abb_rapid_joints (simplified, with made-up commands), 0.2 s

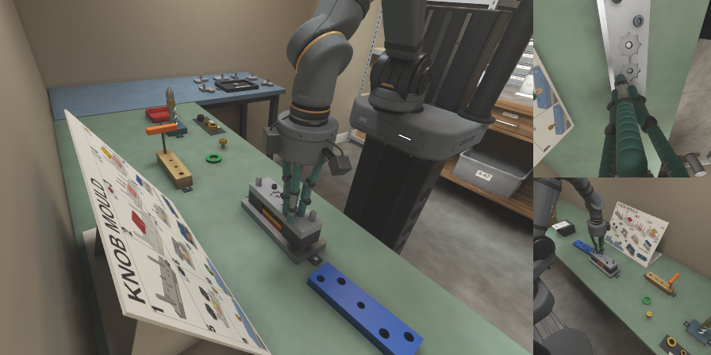R joints -24 16 27 119 -11 40 51, 520 108 907, -1 -1 -100, -79 -61 1, 20. Torso joints 761. Base. Camera 833 408 1266, -52 -66 -55, -81 58 7
MoveAbsJ [-24.4,16.3,27.4,119.0,-10.8,39.5,50.7], v10, fine, tool0;
g_MoveTo 20.4;
Set_torso [761.3];
Set_base [0.0,0.0,0.0];

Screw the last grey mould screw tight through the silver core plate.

MoveAbsJ [-20.2,10.1,27.1,120.0,-9.7,38.9,24.6], v150, fine, tool0;
Set_base [0.0,0.1,0.0];
